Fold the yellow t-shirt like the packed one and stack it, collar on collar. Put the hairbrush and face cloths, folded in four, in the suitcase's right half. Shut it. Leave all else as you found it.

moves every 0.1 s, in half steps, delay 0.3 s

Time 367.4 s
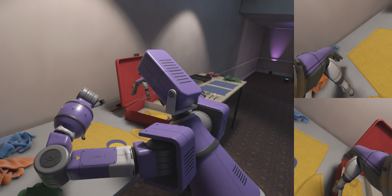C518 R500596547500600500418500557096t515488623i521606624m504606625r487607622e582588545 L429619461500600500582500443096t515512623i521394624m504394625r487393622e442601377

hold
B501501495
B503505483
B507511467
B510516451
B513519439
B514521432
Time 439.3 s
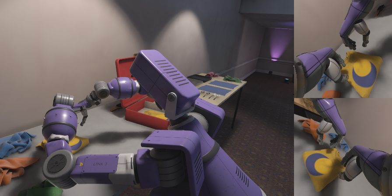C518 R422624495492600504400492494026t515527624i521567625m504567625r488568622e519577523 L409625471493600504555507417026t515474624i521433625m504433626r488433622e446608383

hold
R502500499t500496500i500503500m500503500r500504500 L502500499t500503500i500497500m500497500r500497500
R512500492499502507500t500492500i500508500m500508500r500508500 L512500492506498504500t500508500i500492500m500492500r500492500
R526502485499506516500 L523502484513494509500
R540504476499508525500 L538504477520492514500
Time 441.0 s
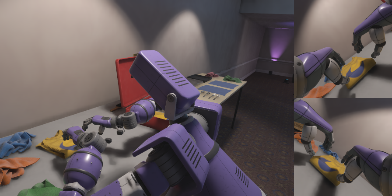C518 R439632484440579510422439512042t515519624i521575625m504575625r488576622e535598535 L427632460456579542557561445042t515482624i521425625m504425626r488425622e459634354

hold
R500500500 L500500500
hold
hold
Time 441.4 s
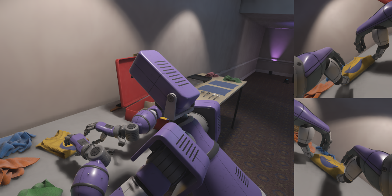C518 R441638483431571514431429514042t515519624i521575625m504575625r488576622e535607533 L429638459447571547553571453042t515482624i521425625m504425626r488425622e466642352

hold
Le488482495
Le472458489
Le463442487
Le462438492
Le466440494
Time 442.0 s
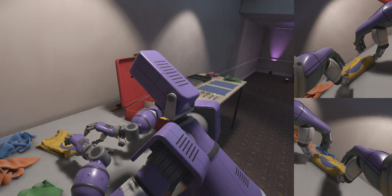C518 R441638483431571514431429514042t515519624i521575625m504575625r488576622e535607533 L429638459447571547553571453042t515482624i521425625m504425626r488425622e465641352

Le468438498
Le471440501
Le473440504
Le474440506
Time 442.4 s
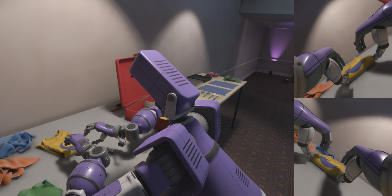C518 R441638483431571514431429514042t515519624i521575625m504575625r488576622e535607533 L429638459447571547553571453042t515482624i521425625m504425626r488425622e458629350

Le478440509
Le479440512
Le481440516
Le486452512
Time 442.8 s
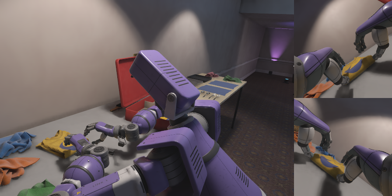C518 R441638483431571514431429514042t515519624i521575625m504575625r488576622e535607533 L428638459447571547553571453042t515482624i521425625m504425626r488425622e452616350

hold
hold
hold
hold
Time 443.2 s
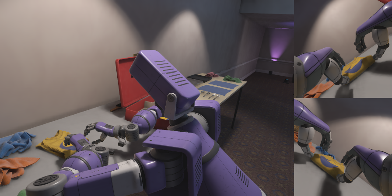C518 R441638483431571514431429514042t515519624i521575625m504575625r488576622e535607533 L428638459447571547553571453042t515482624i521425625m504425626r488425622e448605353

R500504500 L500504500
R498510501 L500510500
R498516501 L498516501
R496518500 L497520504
R492518502 L494518505e498504510
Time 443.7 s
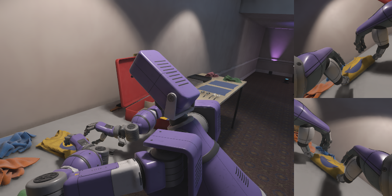C518 R441638483431571514431429514042t515519624i521575625m504575625r488576622e535607533 L429638459447571547553571453042t515482624i521425625m504425626r488425622e448604353

R489518501 L493518508
R486514503e491502495 L489514510
R484510503e488498495 L487510509
R482504504 L483504511
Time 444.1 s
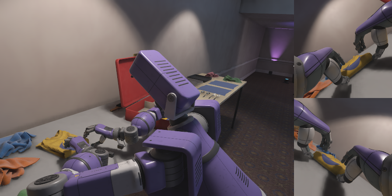C518 R440641484431571514431429514042t515519624i521575625m504575625r488576622e535609533 L428642460447571547553571453042t515482624i521425625m504425626r488425622e448606354

R482502504 L484502512
R480500505 L486500512
R482500504 L487500509
R486500503 L487500506
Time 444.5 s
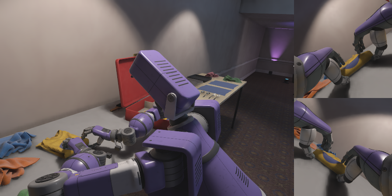C518 R436644484431571514431429514042t515519624i521575625m504575625r488576622e533609532 L425644462447571547553571453042t515482624i521425625m504425626r488425622e448607356

R490500503 L492500506
hold
hold
hold
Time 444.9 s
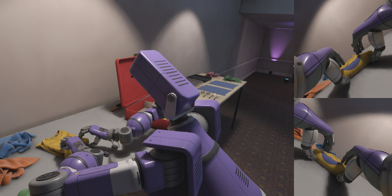C518 R433644485431571514431429514042t515519624i521575625m504575625r488576622e531609531 L422644464447571547553571453042t515482624i521425625m504425626r488425622e447607358

hold
R500502500t500504500i500497500m500496500r500496500 L500502500t500496500i500503500m500505500r500505500
R500504500t500505500i500496500m500495500r500495500 L498504501t500494500i500504500m500506500r500506500
R498504501i500496500m500495500r500494500 L498504501i500504500m500506500r500506500
R498504501t500504500i500496500m500495500r500494500 L500504500t500496500i500504500m500506500r500506500
R500504500i500496500m500495500r500494500 L500504500t500496500i500504500m500506500r500506500
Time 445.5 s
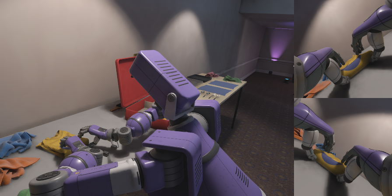C518 R432644485431571514431429514040t515519624i521575625m504574625r488575622e531609531 L422644464447571547553571453040t515481624i521426625m504426626r488426622e447607358

R500504500t500503500i500496500m500495500r500494500 L498504501t500496500i500504500m500506500r500506500
R498504501t500503500i500496500m500495500r500494500 L498504501t500496500i500504500m500506500r500506499
Rt500503500i500496500m500495500r500494500 L500504500t500496500i500504500m500506500r500506499
R500504500t500504500i500496500m500495500r500494500 L500504500t500495500i500504500m500506499r500506500
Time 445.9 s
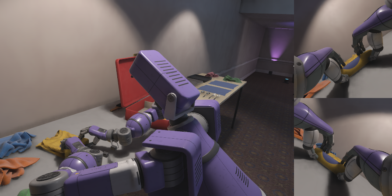C518 R432645485431571514431429514029t515525624i521569625m504567625r488567622e531610531 L421645464447571547553571453027t515475624i521431625m504434626r488434622e447607358

R500504500i500496500m500495500r500494500 L498504501t500495500i500505500m500506499
R498504501t500504500i500496500m500494500r500494500 L498504501t500495500i500505500m500506500r500505500
R498504501t499504500i500496500m500494499r500494500 L498504501t500495500i500505500m500505500r500505500
R500504500t499504500i500495500m500494499r500494499 L500504500t500495500i500505500m500506500r500505500
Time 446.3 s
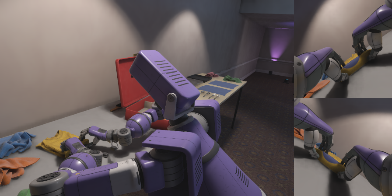C518 R432646486431571514431429514020t515528624i521564625m504561626r488559622e531611531 L421646464447571547553571453017t515470625i521436625m504441626r488442621e447608358

R500504500t499505500i500495500m500494499r500494499 L500504500t500494500i500505500m500506500r500505500
Rt500505500i500495500r500495500 Lt500493499i500506500m500507499r500505500
Rt500506500i500495500m500494500 Lt500491499i500507500r500504500
Rt500507500i500494500 Lt500496499i500508499m501504498
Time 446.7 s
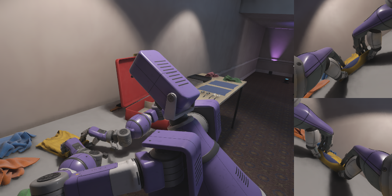C518 R431646486431571514431429514011t515532624i521560625m504555626r488552622e531611530 L421646465447571547553571453007t515466625i521441626m504446626r488448622e447608359

Rt500504499i500493499m500493499 Li500510498
R498502501t500503499i500491498m500496498 Lt502476491i498514494m501510495
Rt501515496i499491497m500494497 Lt504459481i497522489m501515492
Rt503533487i498483492m501489494 Lt507448469i496529484m502519489
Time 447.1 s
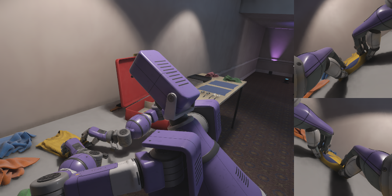C518 R431647486431571514431429514006t515533626i521556627m504552627r487548622e531611530 L421647465447571547553571453005t515466626i522445627m503448627r488452622e448609359

Rt506548475i497475486m502484491
R500502500t508551470i499471484m502483490
hold
Rm502482489r500499499
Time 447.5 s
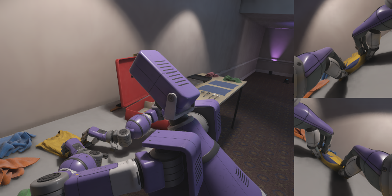C518 R431647486431571514431429514004t515534626i519553626m503552627r487547622e531611530 L421647465447571547553571453002t515465626i521447626m505448627r488453622e448609359

Ri497470484m501480489
R500494500 L499494498e498490501
R500482500t507550470e497484504 L498484501e497484499
R498468501i497469484e497476504 L498468501t507450470e496480497
